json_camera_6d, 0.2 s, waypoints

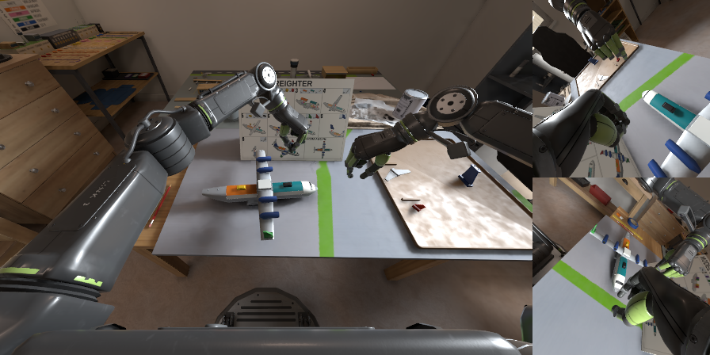R 252 -8 492, 0 65 76, -99 -9 7, 8, tips 15 30 124, 15 63 125, 6 44 74, -10 40 66, -21 39 60. L 84 -96 582, 0 65 76, -97 -18 16, 0, tips 15 -43 119, 22 -48 124, 4 -44 122, -10 -42 59, -22 -40 53. Base. Head 0 49. Camera 530, 0 -65 -76
{"right": {"position": [0.252, -0.008, 0.492], "rotation": [-0.118, 0.753, -0.648, -0.993, -0.092, 0.073], "gripper": 0.008, "thumb": [0.015, 0.030, 0.124], "index": [0.015, 0.063, 0.125], "middle": [0.006, 0.044, 0.074], "ring": [-0.010, 0.040, 0.066], "little": [-0.021, 0.039, 0.060]}, "left": {"position": [0.084, -0.096, 0.582], "rotation": [-0.239, 0.741, -0.628, -0.971, -0.179, 0.158], "gripper": 0.000, "thumb": [0.015, -0.043, 0.119], "index": [0.022, -0.048, 0.124], "middle": [0.004, -0.044, 0.122], "ring": [-0.010, -0.042, 0.059], "little": [-0.022, -0.040, 0.053]}, "base": [0.000, 0.000, 0.000], "head": [-0.001, 0.860]}

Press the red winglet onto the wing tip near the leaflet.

{"right": {"position": [0.316, -0.001, 0.490], "rotation": [0.030, 0.757, -0.653, -1.000, 0.025, -0.017], "gripper": 0.008, "thumb": [0.015, 0.030, 0.124], "index": [0.015, 0.063, 0.125], "middle": [0.006, 0.044, 0.074], "ring": [-0.010, 0.040, 0.065], "little": [-0.021, 0.039, 0.060]}, "left": {"position": [0.084, -0.096, 0.582], "rotation": [-0.239, 0.741, -0.627, -0.971, -0.179, 0.159], "gripper": 0.000, "thumb": [0.017, -0.051, 0.116], "index": [0.021, -0.042, 0.121], "middle": [0.005, -0.042, 0.121], "ring": [-0.010, -0.043, 0.056], "little": [-0.022, -0.041, 0.051]}, "base": [0.000, 0.000, 0.000], "head": [-0.001, 0.860]}
